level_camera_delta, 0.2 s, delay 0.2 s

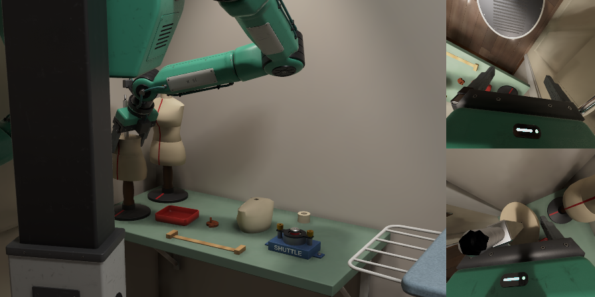R -265 457 1800, -35 87 36, 72 0 70, 85. L -339 461 1568, 0 100 0, -99 0 17, 110. Base. Camera 659, 0 25 97, 100 -1 0

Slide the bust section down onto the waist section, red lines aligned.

R518455480500500500500 L500500500500500500500
